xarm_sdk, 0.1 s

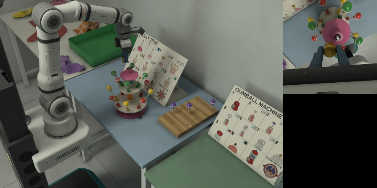R 461 10 328, 0 0 -100, -38 -92 0, 31. Base. Camera -301 -1086 1191, 48 60 -64, 78 -62 0
arm.set_servo_cartesian([460.6, 10.1, 327.7, 179.9, 0.2, -22.3])
arm.set_gripper_position(241)
base.move(0.0, 0.0, 0.0)

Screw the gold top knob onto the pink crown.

arm.set_servo_cartesian([462.0, -7.5, 325.5, 179.9, 0.2, -22.3])
arm.set_gripper_position(175)
